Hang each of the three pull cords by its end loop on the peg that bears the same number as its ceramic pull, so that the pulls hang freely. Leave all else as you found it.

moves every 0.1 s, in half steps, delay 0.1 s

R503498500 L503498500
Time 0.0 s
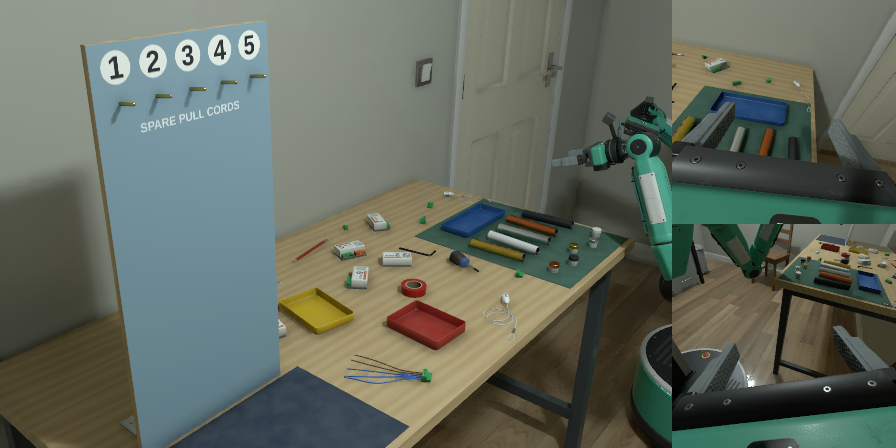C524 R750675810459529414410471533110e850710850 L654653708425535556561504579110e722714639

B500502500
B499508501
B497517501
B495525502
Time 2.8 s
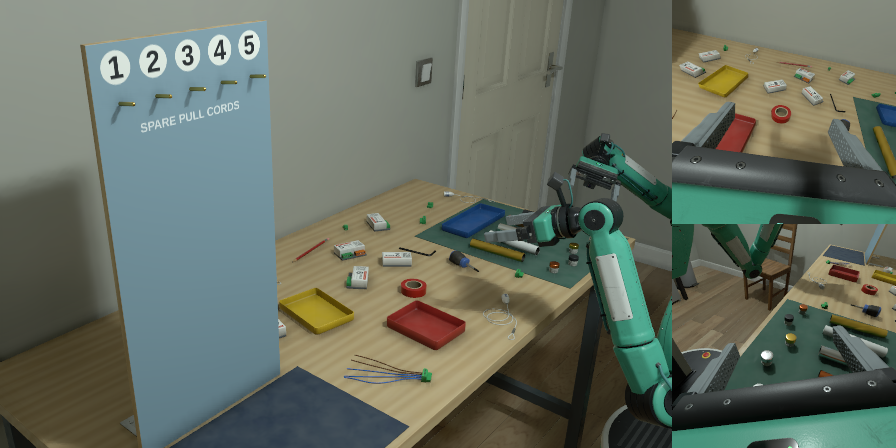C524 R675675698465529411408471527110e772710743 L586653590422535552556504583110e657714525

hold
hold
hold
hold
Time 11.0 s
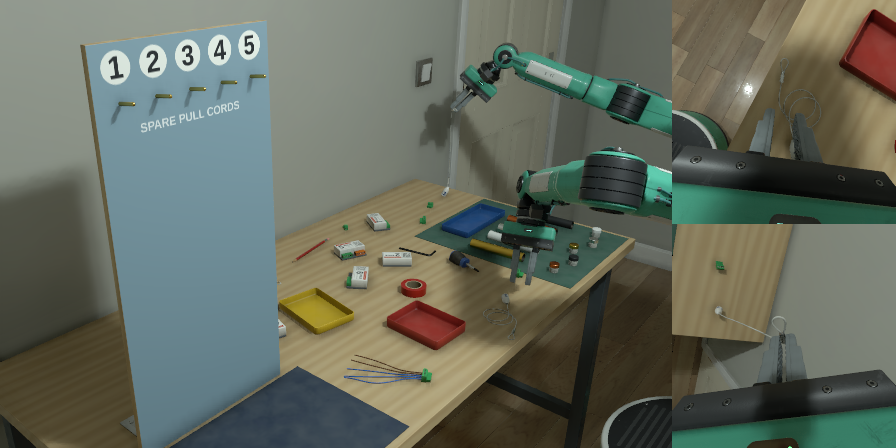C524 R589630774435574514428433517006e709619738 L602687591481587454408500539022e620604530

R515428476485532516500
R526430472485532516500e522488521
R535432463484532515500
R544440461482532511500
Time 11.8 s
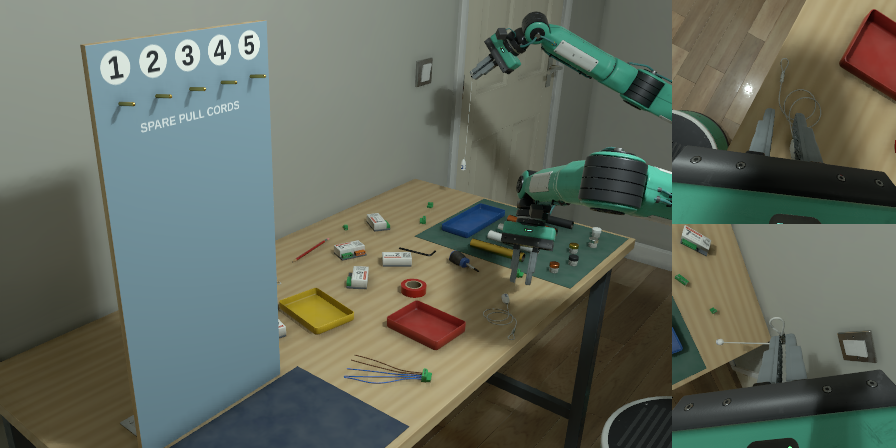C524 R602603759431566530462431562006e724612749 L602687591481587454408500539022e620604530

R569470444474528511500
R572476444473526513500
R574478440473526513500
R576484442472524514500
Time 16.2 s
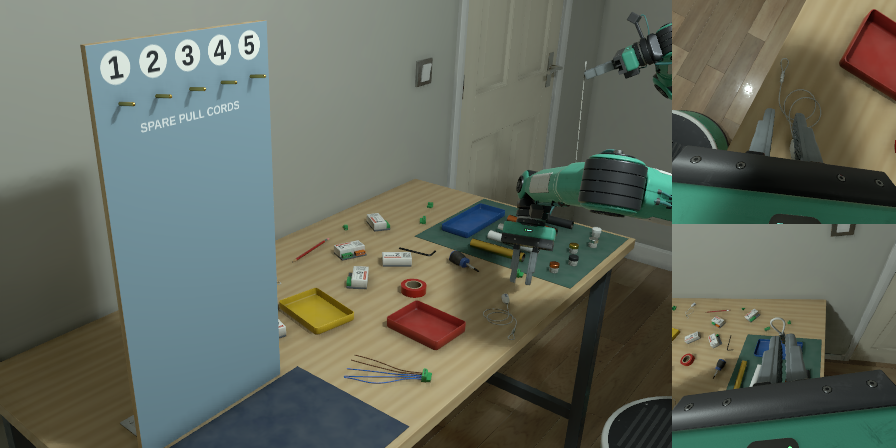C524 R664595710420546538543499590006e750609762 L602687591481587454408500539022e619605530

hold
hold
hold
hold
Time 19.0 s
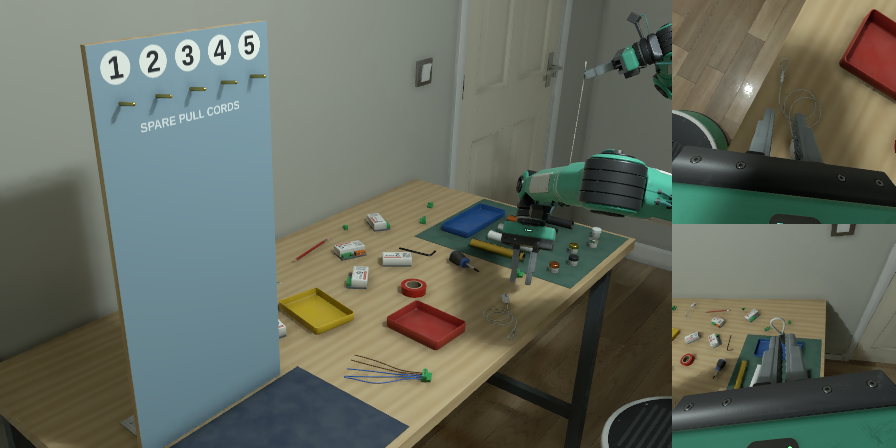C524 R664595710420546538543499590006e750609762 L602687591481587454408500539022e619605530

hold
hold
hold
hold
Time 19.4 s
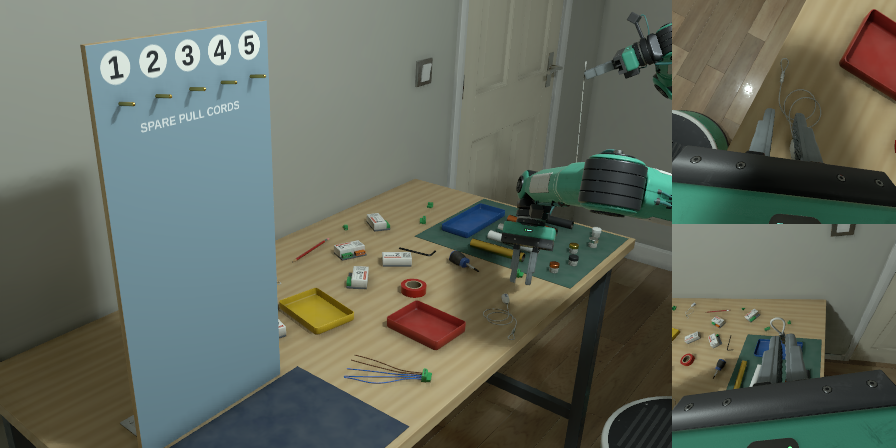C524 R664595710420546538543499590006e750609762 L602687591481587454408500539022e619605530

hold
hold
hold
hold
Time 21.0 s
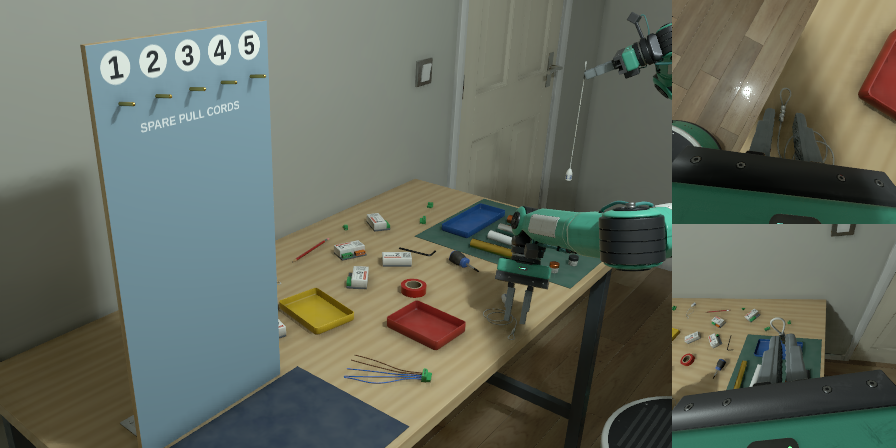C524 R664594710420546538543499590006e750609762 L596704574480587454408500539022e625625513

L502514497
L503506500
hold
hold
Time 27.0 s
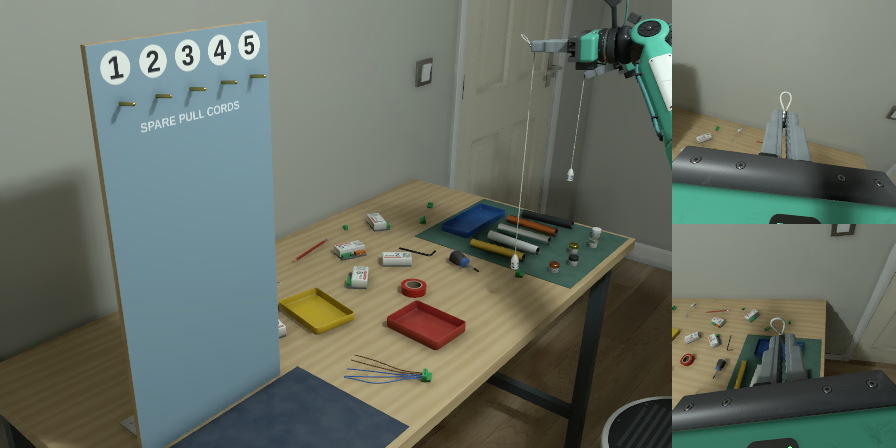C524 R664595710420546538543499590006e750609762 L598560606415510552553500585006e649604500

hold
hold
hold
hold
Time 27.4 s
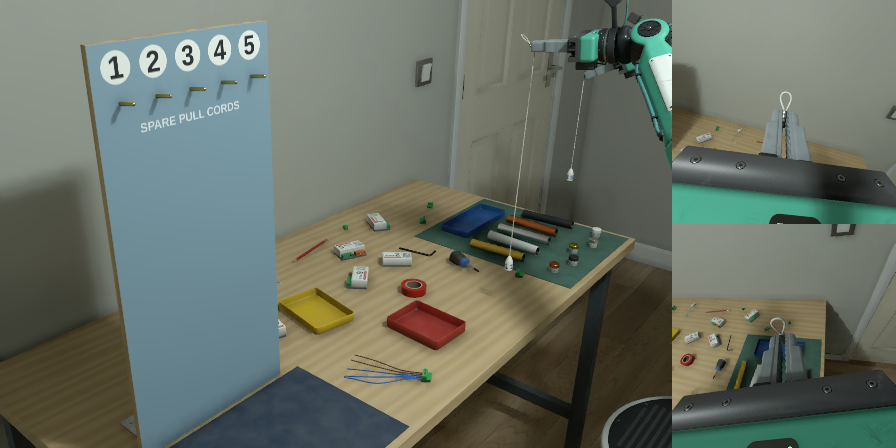C524 R664595710420546538543499590006e750609762 L598560606415510552553500585006e649604500

B500501500
B501504501
B502509502
B503515502
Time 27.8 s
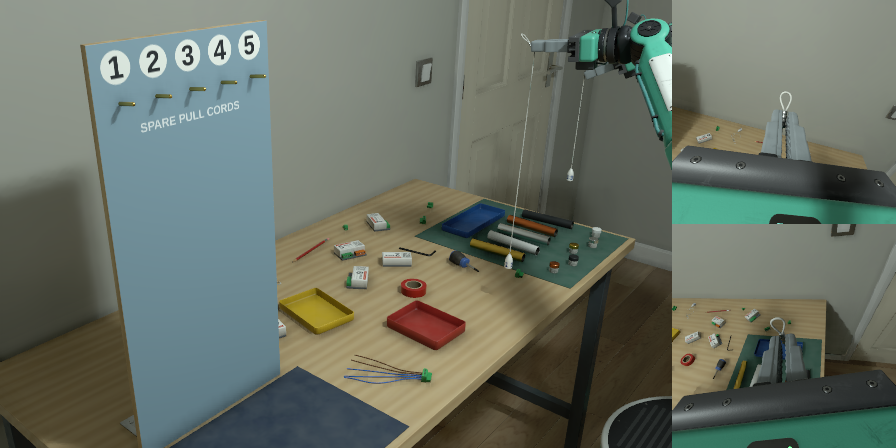C524 R663594710420546538543500590006e748609761 L598559606415510552552500585006e648604498

B504521503
B505526504
B505531505
B506536506
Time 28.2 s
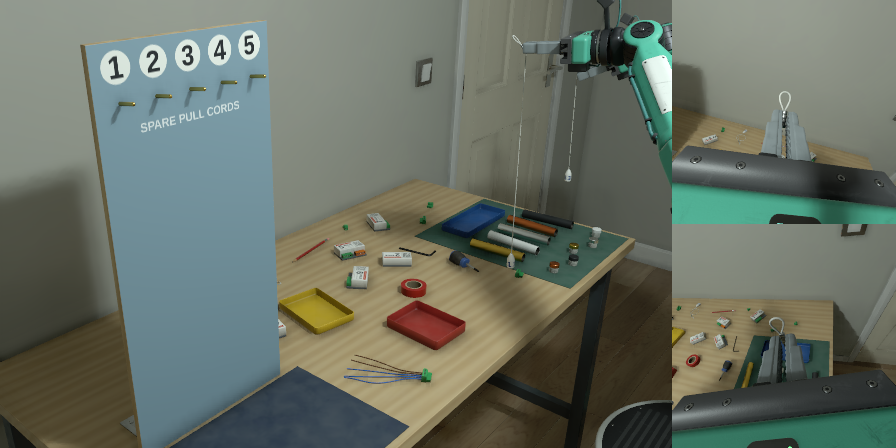C524 R655595703420546537542500591006e738609754 L590559598415510551552500586006e641604490

B507540507
B508544507
B509549508
B510554509
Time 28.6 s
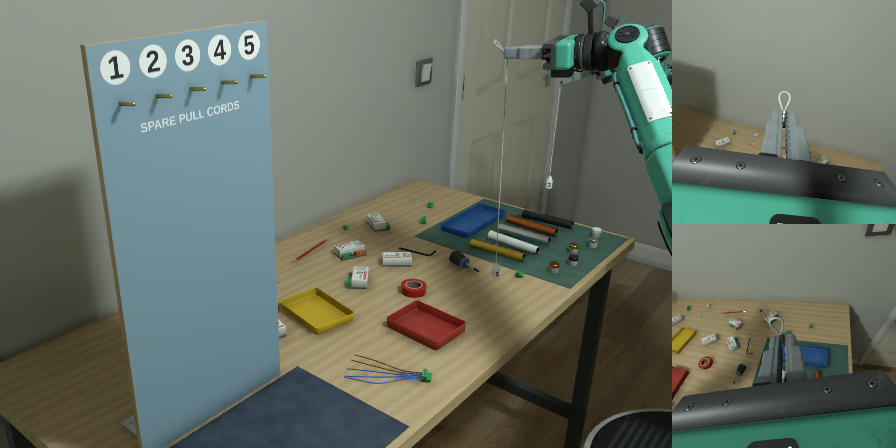C524 R639595689419546536540500592006e720609742 L577559583414510550550500587006e629604476

B510557509
B511560509
B511563510
B512566511
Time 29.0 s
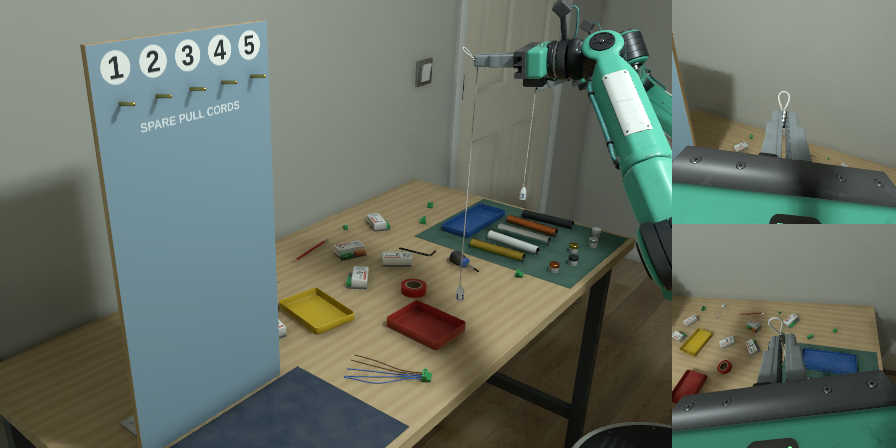C524 R618594670418546534538499593006e697609724 L558559563412510547547500588006e613604456

B512569511
B512571511
B512573512
B513574512
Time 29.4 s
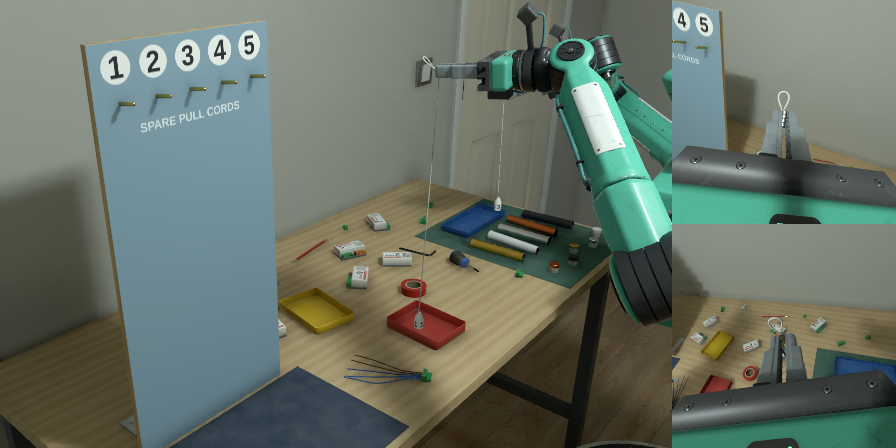C524 R593595646417546531535499594006e670609703 L537560537411510544545500590006e595604432

B514574512
B513575512
B513575512
B513575512
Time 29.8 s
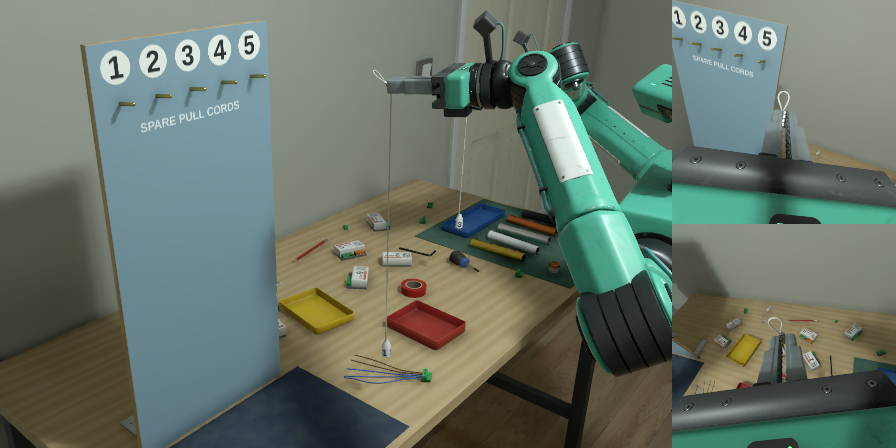C524 R567595620416547528531499595006e642609679 L515560509409510541541500591006e576604406

B513574512
L503498502 B513573512
B513571512
B512569511
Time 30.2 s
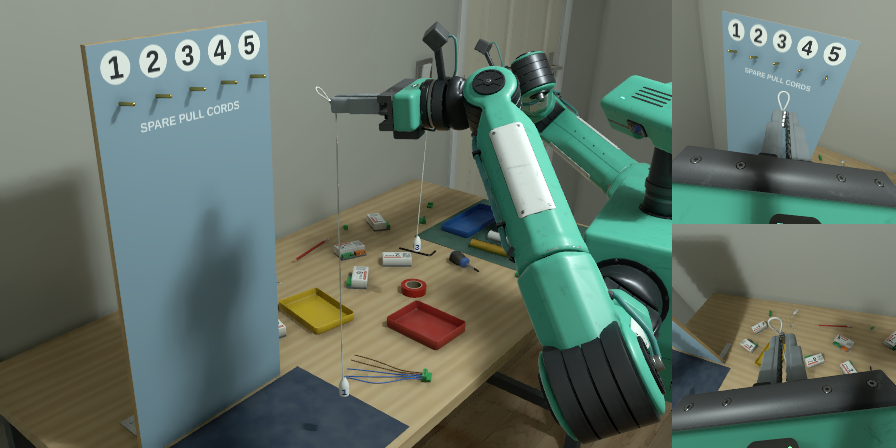C524 R542595593415546525528499596006e615609655 L494560480408510538538500592006e560604379

B512567511
B511565511
B511562510
B510558509
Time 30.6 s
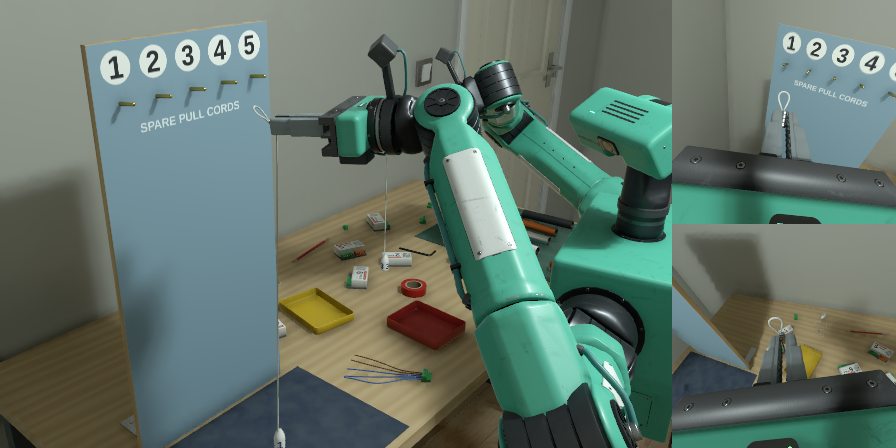C524 R520595568414546522525499597006e592609633 L476560453407510535535500594006e545604356

B510554509
B509551508
B509547507
B508542507
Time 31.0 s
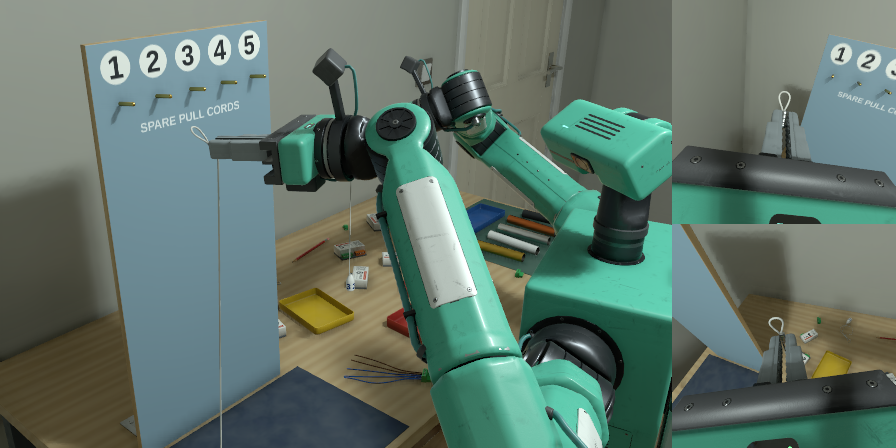C524 R504595547414546520522499597006e574609615 L462560432406510533533500595006e534604336

B507537506
B505532505
B505527504
B504522504
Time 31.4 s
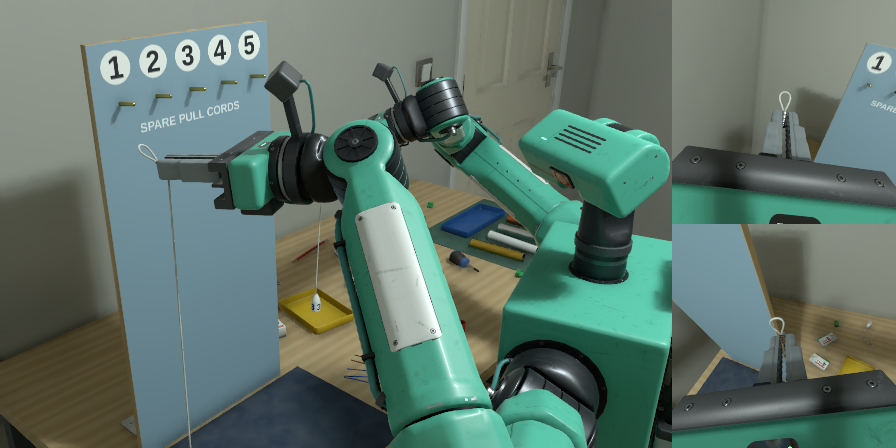C524 R493595533413546519521499598006e563609603 L454560417405510531531500595006e528603324

B503517503
B502512502
B501507501
hold
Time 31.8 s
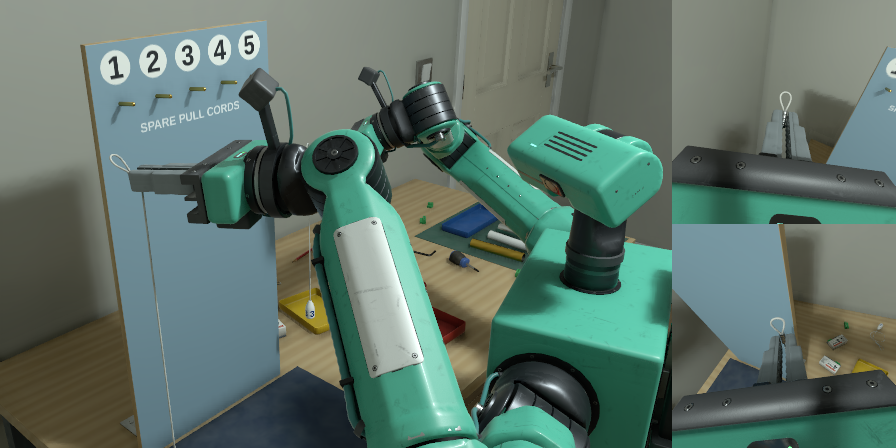C524 R488595527413546518520499598006e559609598 L450560410405510530530500595006e525603319

hold
hold
hold
hold
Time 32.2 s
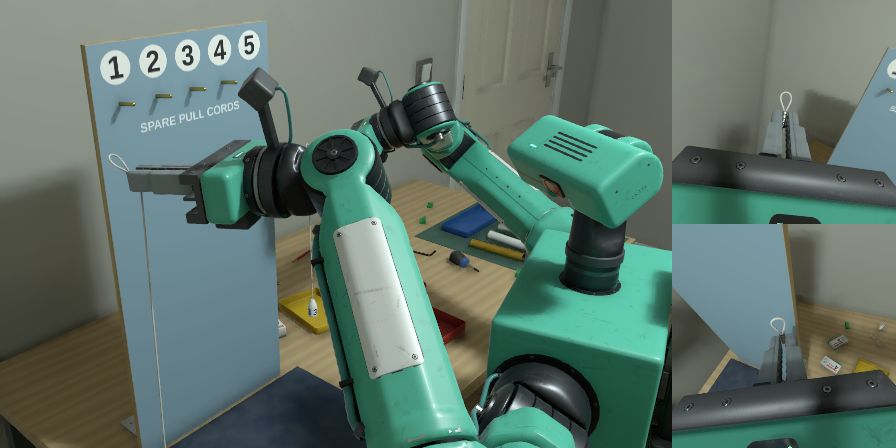C524 R489595527413546518520500598006e559609598 L450559410405510530530500595006e525604319

hold
hold
hold
hold
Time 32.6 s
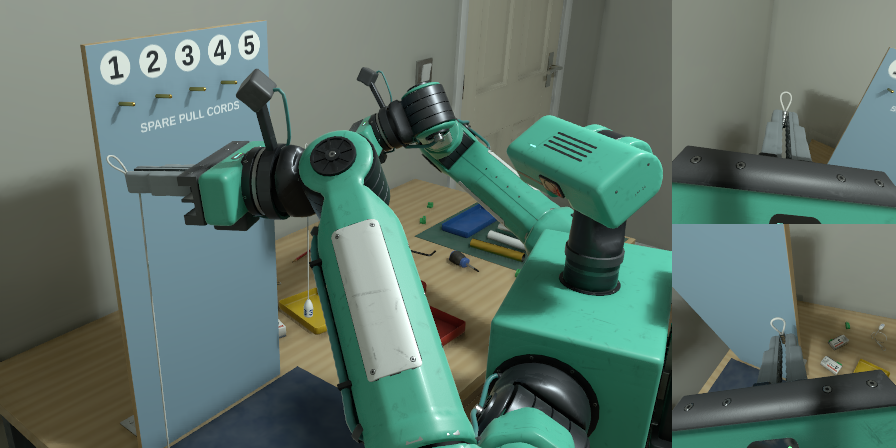C524 R488595527413546518520499598006e559609598 L450560410405510530530500595006e525604319

hold
hold
hold
hold
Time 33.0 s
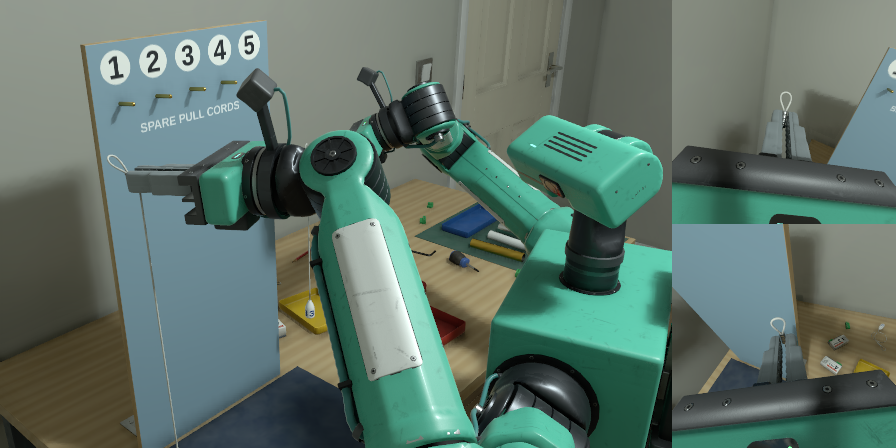C524 R488595527413546518520499598006e559609598 L450560410405510530530500595006e525604319

hold
hold
hold
hold
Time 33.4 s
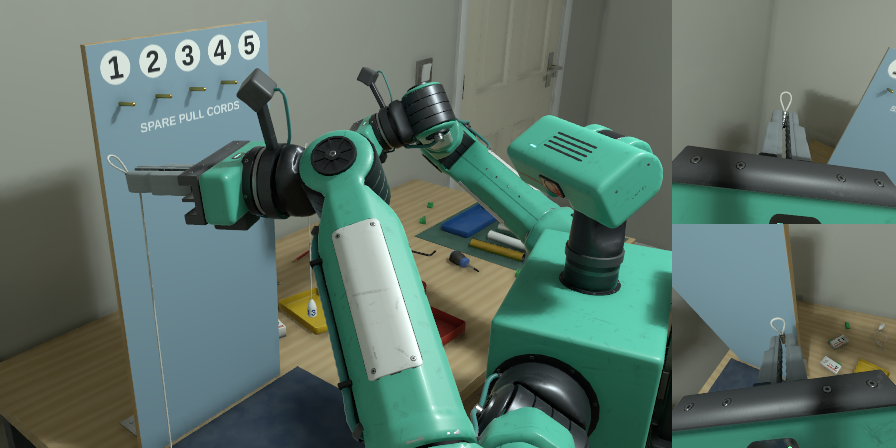C524 R488595527413546518520499598006e559609598 L450560410405510530530500595006e525604319

hold
hold
hold
hold
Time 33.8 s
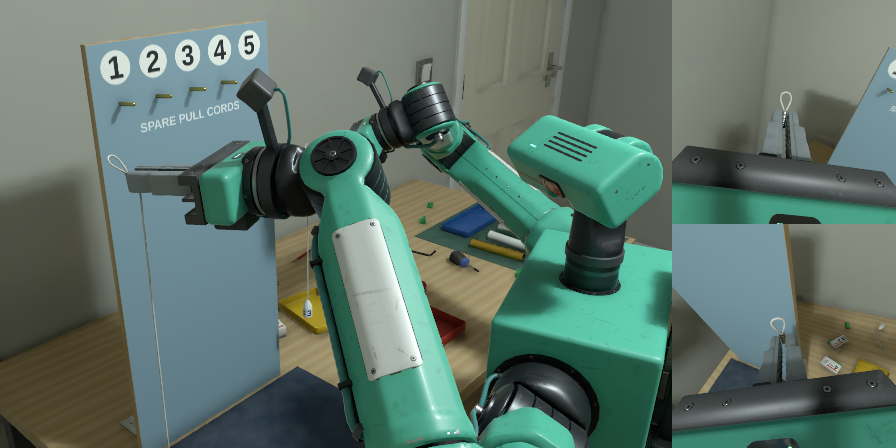C524 R488595527413546518520499598006e559609598 L450560410405510530530500595006e525604319

hold
hold
hold
hold
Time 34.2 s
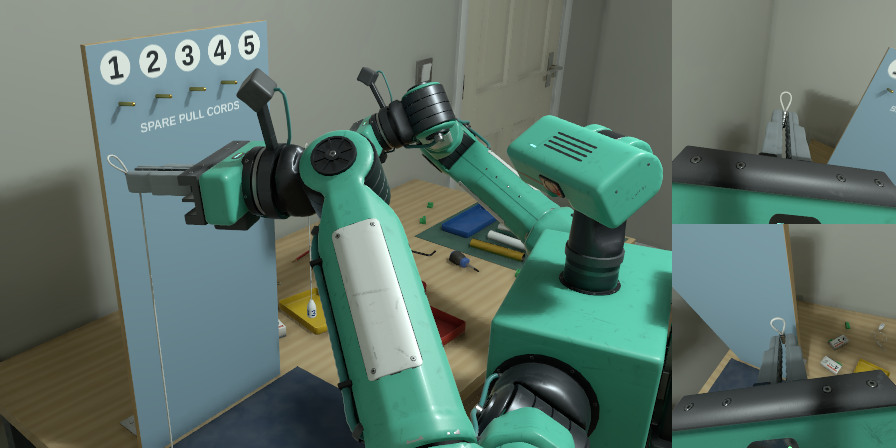C524 R488595527413546518520499598006e559609598 L450560410405510530530500595006e525604319

hold
hold
hold
hold
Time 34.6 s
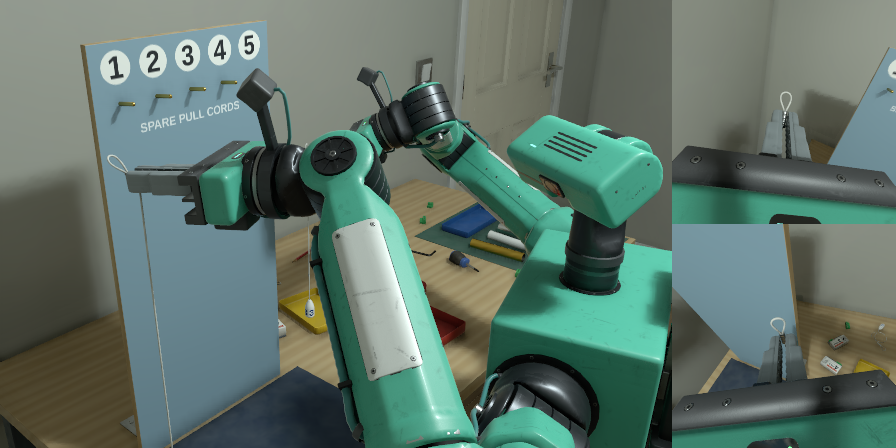C524 R488595527413546518520499598006e559609598 L450560410405510530530500595006e525604319

hold
hold
hold
hold
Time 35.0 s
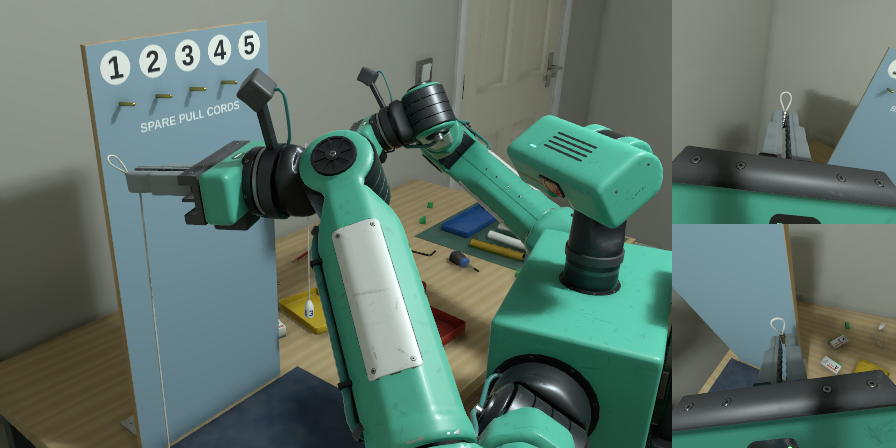C524 R488595527413546518520499598006e559609598 L450560410405510530530500595006e525604319

hold
hold
hold
hold
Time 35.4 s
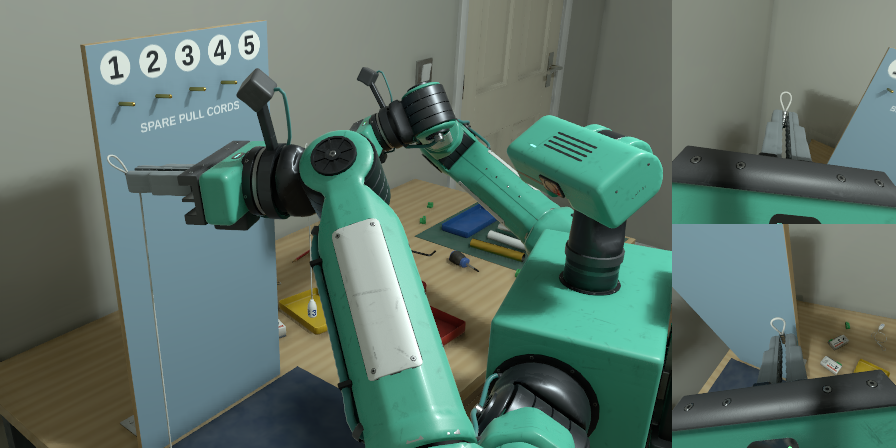C524 R488595527413546518520499598006e559609598 L450560410405510530530500595006e525604319

hold
hold
hold
hold
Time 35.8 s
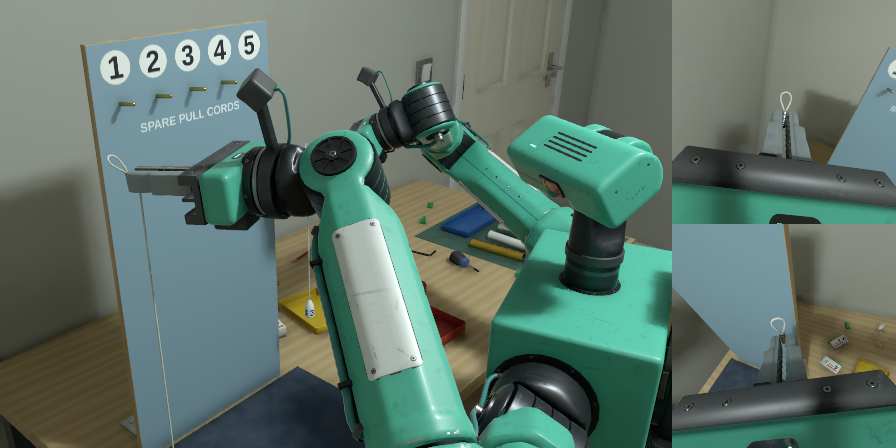C524 R488595527413546518520499598006e559609598 L450560410405510530530500595006e525604319

hold
hold
hold
hold
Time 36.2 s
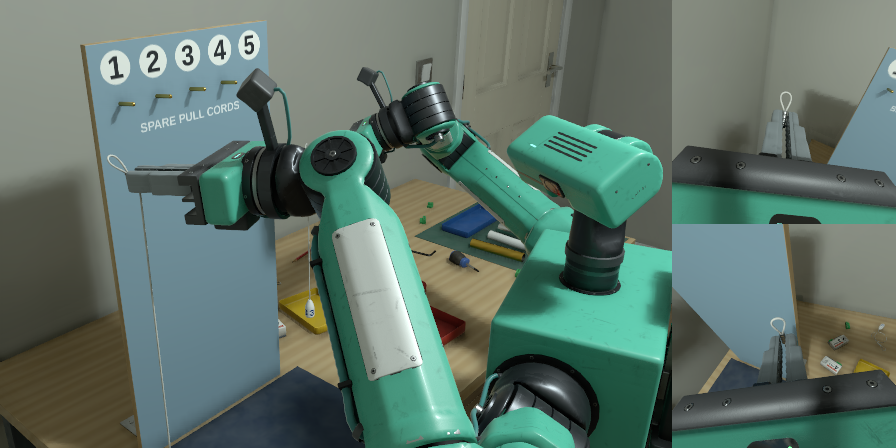C524 R488595527413546518520499598006e559609598 L450560410405510530530500595006e525604319

hold
hold
hold
hold
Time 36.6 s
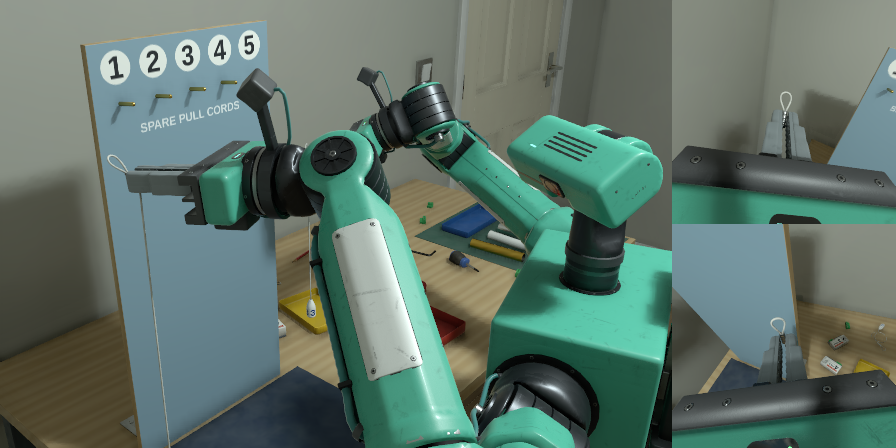C524 R488595527413546518520499598006e559609598 L450560410405510530530500595006e525604319

L500500520502506501500
L499502542500512503500
L496504566501516506500
L494506585502522507500
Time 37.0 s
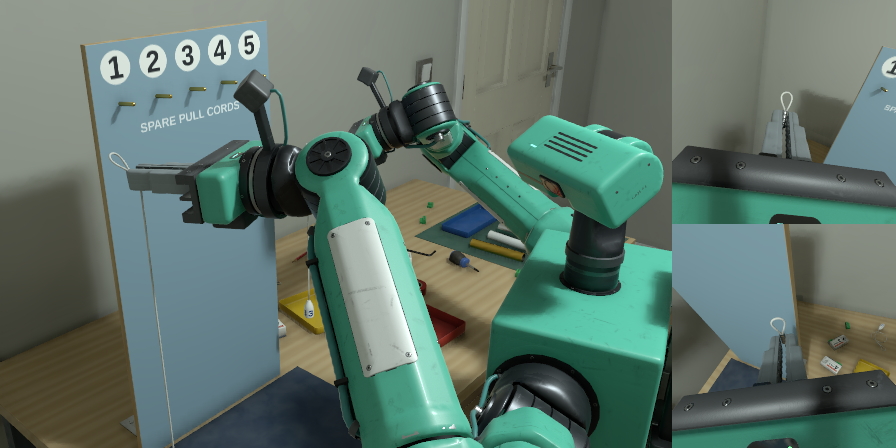C524 R488595527413546518520499598006e559609598 L449560416407509535535500594006e524601320

L495506591502524507500
L495506584502522507500
L496506576504518508500
L496506569506516509500
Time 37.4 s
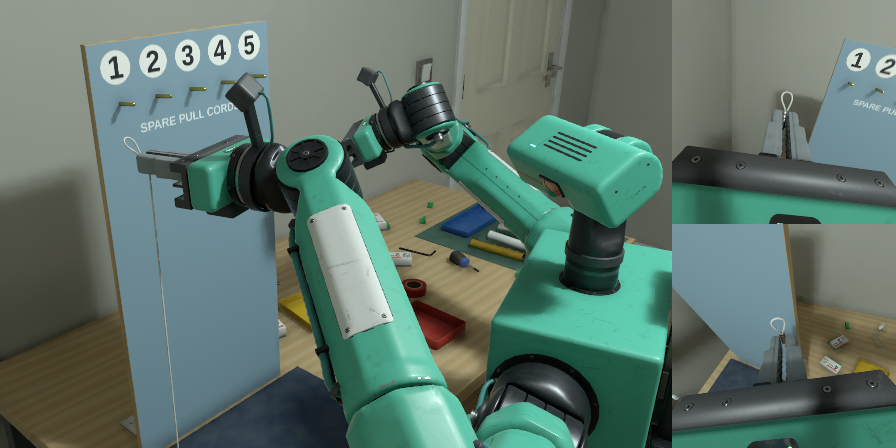C524 R488595527413546518520499598006e559609598 L447562434413504549549500587006e521593326

L498504560504514508500
L498504556504512508500
L498504556506512509500
L498506560507512510500
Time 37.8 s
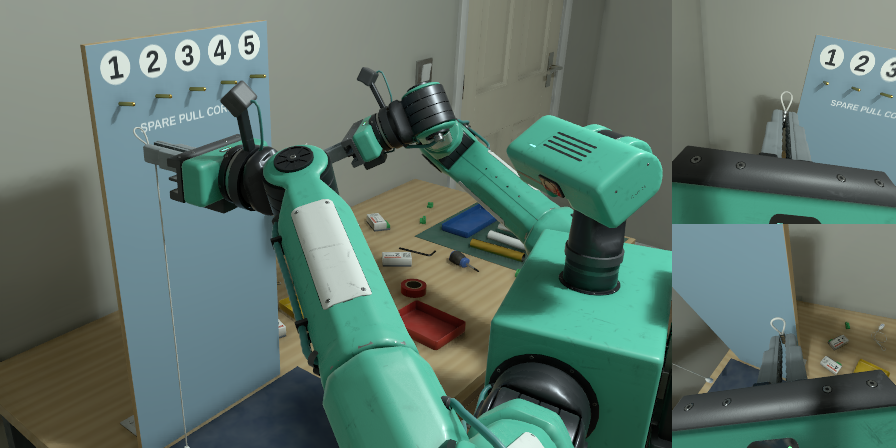C524 R488595527413546518520499598006e559609598 L445563447418497557557500582006e517588330

L494508572510510513500
L494512582512510514500
L495510574512508514500
L499506552510506513500
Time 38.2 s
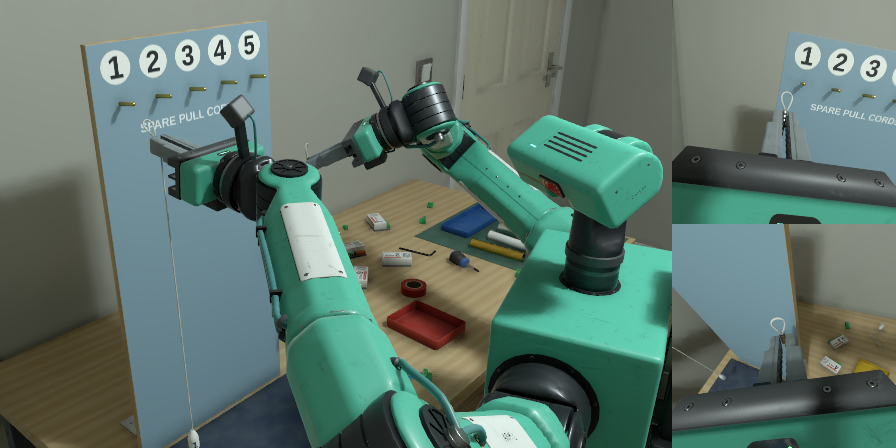C524 R488595527413546518520499598006e559609598 L443566462423486562563500578006e506585340

L502502524
hold
hold
hold
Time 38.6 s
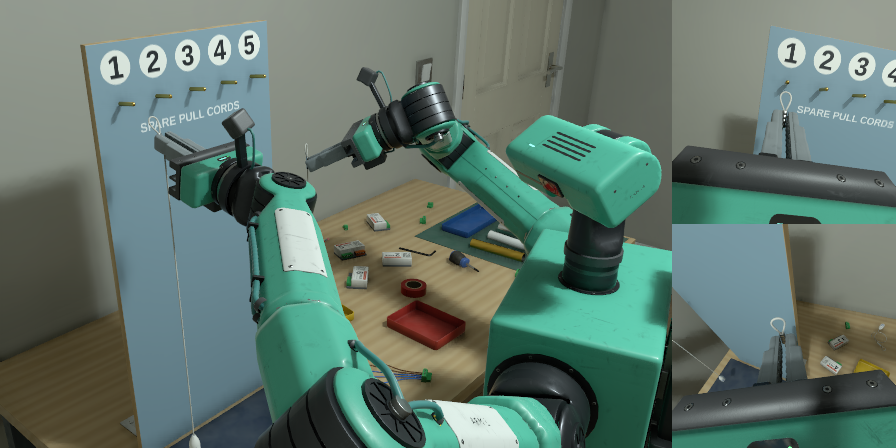C524 R488595527413546518520499598006e559609598 L443566467425480563564500577006e503586342

L502498501
hold
L502498501
hold
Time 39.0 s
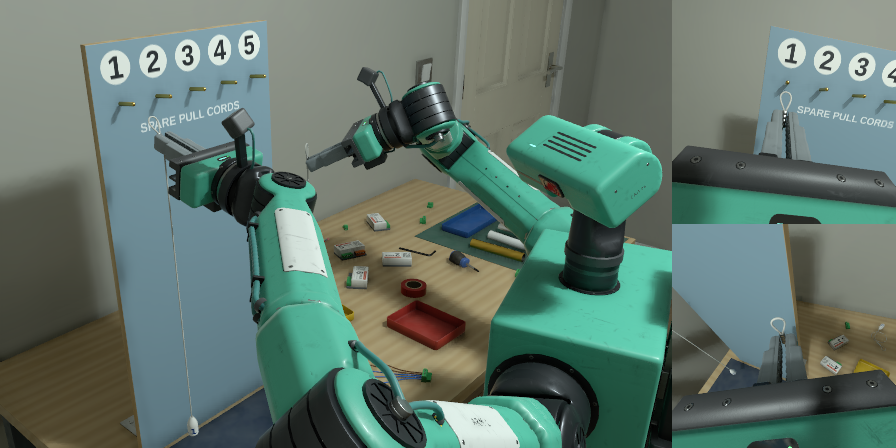C524 R488595527413546518520499598006e559609598 L443566467425480563564500577006e503586342

L501498498
hold
L503498500
hold
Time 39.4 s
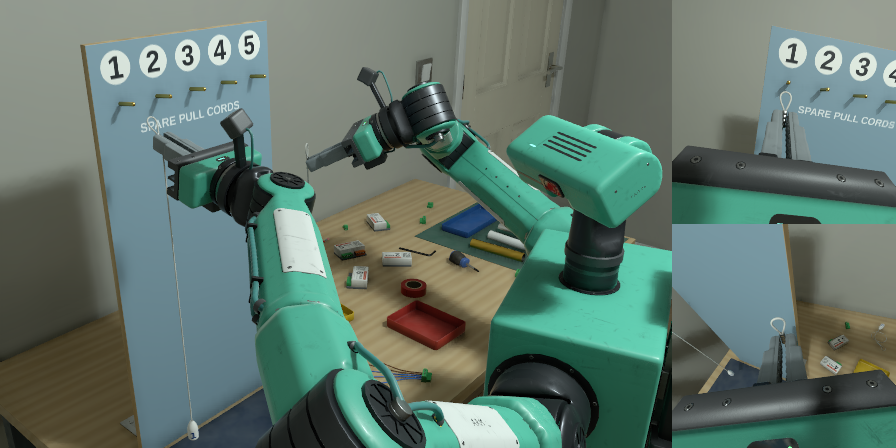C524 R488595527413546518520499598006e559609598 L442566467425480563564500577006e503586342

hold
hold
hold
hold
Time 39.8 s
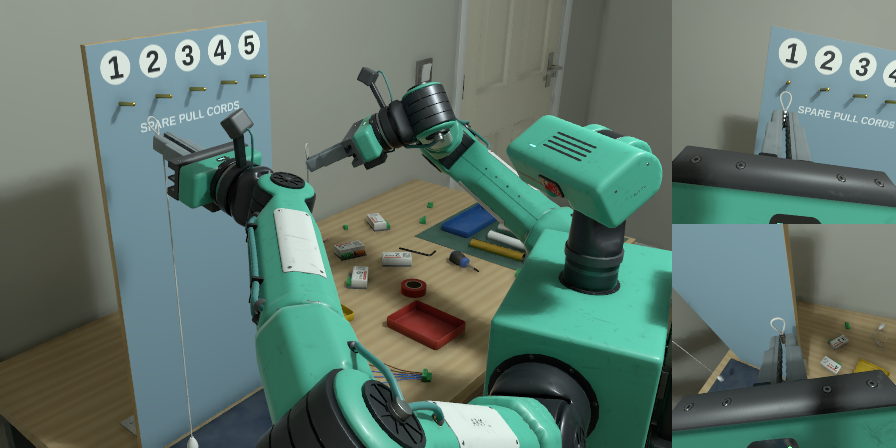C524 R488595527413546518520499598006e559609598 L442566467425480563564500577006e503586342

hold
hold
hold
hold
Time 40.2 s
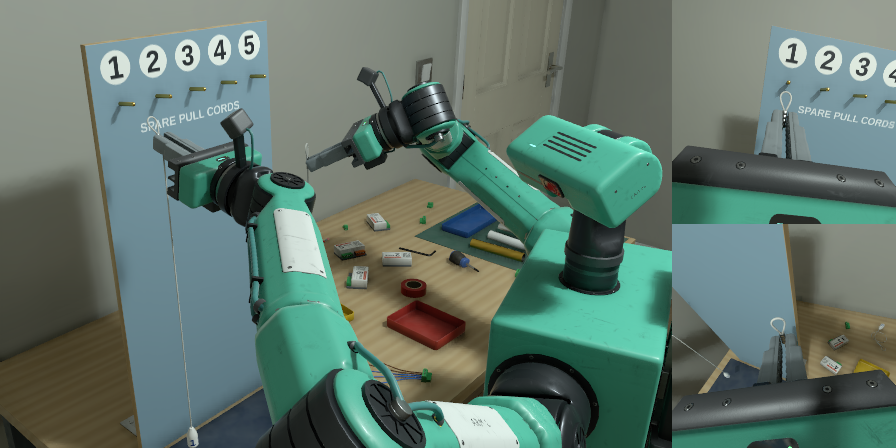C524 R488595527413546518520499598006e559609598 L442566467425480563564500577006e503586342

hold
hold
hold
hold
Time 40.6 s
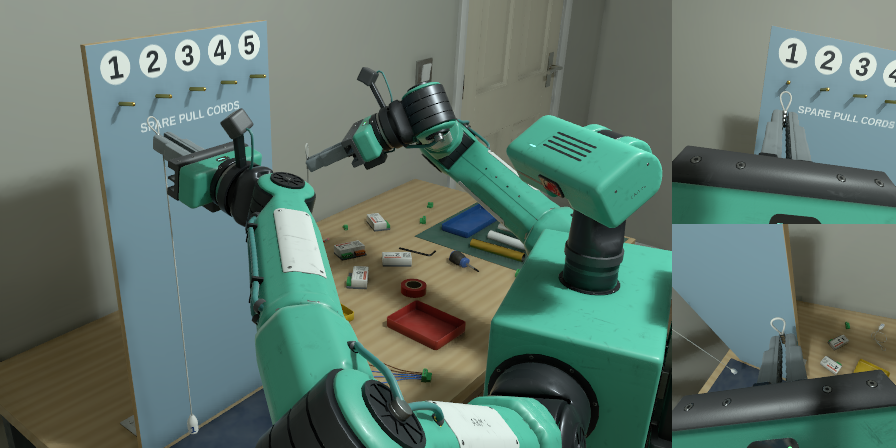C524 R488595527413546518520499598006e559609598 L442566467425480563564500577006e503586342

hold
hold
hold
hold
